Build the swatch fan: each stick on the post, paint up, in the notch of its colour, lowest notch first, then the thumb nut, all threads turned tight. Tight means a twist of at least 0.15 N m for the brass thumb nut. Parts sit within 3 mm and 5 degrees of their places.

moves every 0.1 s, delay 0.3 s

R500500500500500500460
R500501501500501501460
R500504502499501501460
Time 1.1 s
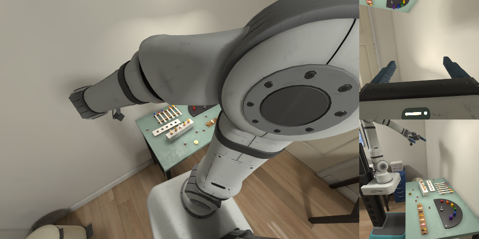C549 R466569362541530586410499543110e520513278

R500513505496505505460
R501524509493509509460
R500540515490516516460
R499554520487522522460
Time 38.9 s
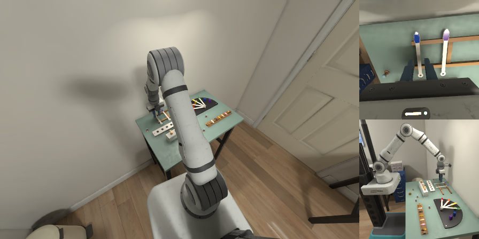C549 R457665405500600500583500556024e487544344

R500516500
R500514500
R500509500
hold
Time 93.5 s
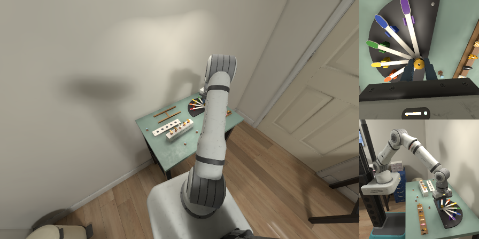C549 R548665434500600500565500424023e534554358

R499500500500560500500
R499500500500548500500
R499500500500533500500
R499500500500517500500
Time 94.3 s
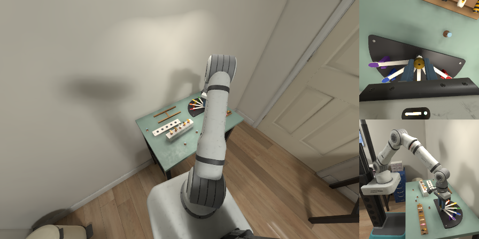C549 R548665434500600500441500419023e534554358

hold
hold
R501499500
R501495500
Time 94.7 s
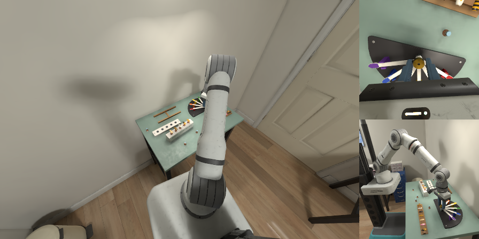C549 R548665434500600500440500420035e534554358

R500490500
R500481499501500500500
R499473498503500500530
R499466494509500498500
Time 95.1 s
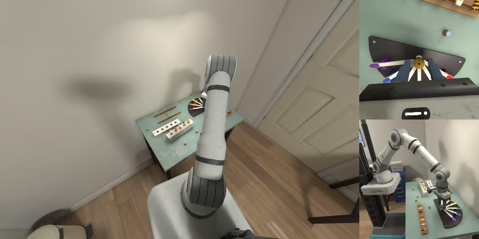C549 R548664434500600500440500420040e534554358

R499462490516500497500
R498460486522500496500
R498459484525500496500
R497462484526500495500
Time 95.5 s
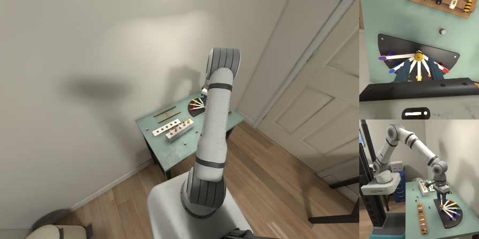C549 R547653432502600508440508420045e533547352

R497466484525500495500
R497474488520500496500
R498482492514500498500
R499491497507500499500
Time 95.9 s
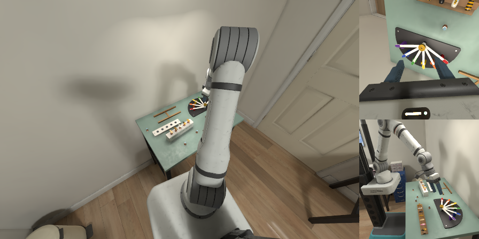C549 R546637427508591542441538428070e529529332

hold
hold
hold
hold
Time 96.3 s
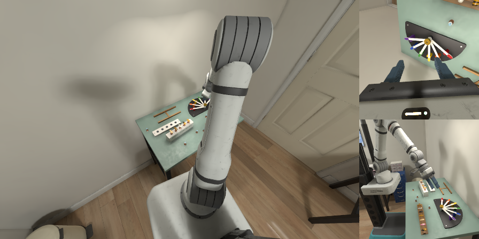C549 R546631423510582557443551436070e527523321

hold
hold
hold
hold
